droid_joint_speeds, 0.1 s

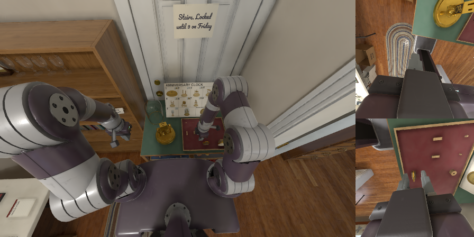R joints -4 22 48 104 1 6 -93, 351 -180 140, 0 1 -100, 99 11 0, 34. L joints 18 -11 28 131 2 31 -20, 279 240 325, 1 0 -100, 0 -100 0, 0. Torso joints 918. Base. Camera 20 -24 902, 54 -1 -84, -3 -100 -1

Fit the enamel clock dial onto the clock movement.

[0.75, 0.03, 0.24, -0.12, 0.43, -0.10, -0.96, 0.64, 0.01, 0.00, 0.00, 0.00, 0.00, 0.00, -0.01, 1.00, 0.000, 0.000, 0.000, 0.00]
